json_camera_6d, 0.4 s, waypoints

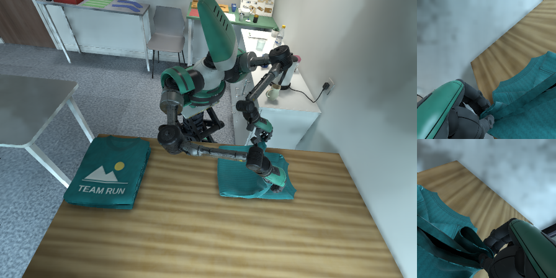R 256 182 783, -1 65 76, 100 3 0, 0, tips 17 46 121, 21 60 126, 3 57 125, -12 52 122, -27 54 110. L 260 5 930, 1 66 76, -100 -5 5, 0, tips 17 -46 121, 21 -60 126, 4 -58 125, -13 -53 122, -27 -55 110. Base. Camera 829, 10 -64 -76
{"right": {"position": [0.256, 0.182, 0.783], "rotation": [0.022, -0.763, 0.646, 1.000, 0.027, -0.003], "gripper": 0.000, "thumb": [0.017, 0.046, 0.121], "index": [0.021, 0.060, 0.126], "middle": [0.003, 0.057, 0.125], "ring": [-0.012, 0.052, 0.122], "little": [-0.027, 0.054, 0.110]}, "left": {"position": [0.260, 0.005, 0.930], "rotation": [-0.072, 0.754, -0.653, -0.997, -0.048, 0.055], "gripper": 0.000, "thumb": [0.017, -0.046, 0.121], "index": [0.021, -0.060, 0.126], "middle": [0.004, -0.058, 0.125], "ring": [-0.013, -0.053, 0.122], "little": [-0.027, -0.055, 0.110]}, "base": [0.000, 0.000, 0.000]}

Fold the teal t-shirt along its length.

{"right": {"position": [0.256, 0.182, 0.783], "rotation": [0.022, -0.763, 0.646, 1.000, 0.027, -0.003], "gripper": 0.000, "thumb": [0.019, 0.066, 0.111], "index": [0.020, 0.041, 0.118], "middle": [0.004, 0.049, 0.121], "ring": [-0.012, 0.052, 0.122], "little": [-0.027, 0.055, 0.110]}, "left": {"position": [0.260, 0.005, 0.930], "rotation": [-0.072, 0.754, -0.653, -0.997, -0.048, 0.055], "gripper": 0.000, "thumb": [0.019, -0.066, 0.111], "index": [0.020, -0.042, 0.119], "middle": [0.004, -0.049, 0.121], "ring": [-0.013, -0.053, 0.122], "little": [-0.027, -0.055, 0.110]}, "base": [0.020, 0.022, 0.000]}
